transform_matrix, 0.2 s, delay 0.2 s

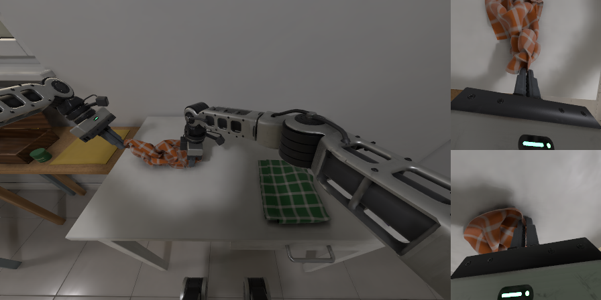R 492 129 157, -5 24 -97, -98 -20 0, 5. L 509 366 233, -4 -47 -88, -100 10 0, 3. Base. Head 0 45. Camera 121 0 594, 71 0 -71, 0 -100 0
right matrix: 0.195 -0.980 -0.048 0.492 -0.951 -0.201 0.236 0.129 -0.241 0.000 -0.970 0.157; gripper: 0.005
left matrix: -0.087 -0.995 -0.042 0.509 -0.879 0.097 -0.466 0.366 0.468 -0.004 -0.884 0.233; gripper: 0.003
base: 0.000 0.000 0.000
head: 0.001 0.783

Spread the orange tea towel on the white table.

right matrix: 0.195 -0.980 -0.048 0.497 -0.951 -0.201 0.236 0.129 -0.241 0.000 -0.970 0.152; gripper: 0.000
left matrix: -0.086 -0.995 -0.044 0.510 -0.879 0.097 -0.467 0.366 0.469 -0.002 -0.883 0.233; gripper: 0.004
base: 0.000 0.000 -0.001
head: 0.002 0.781
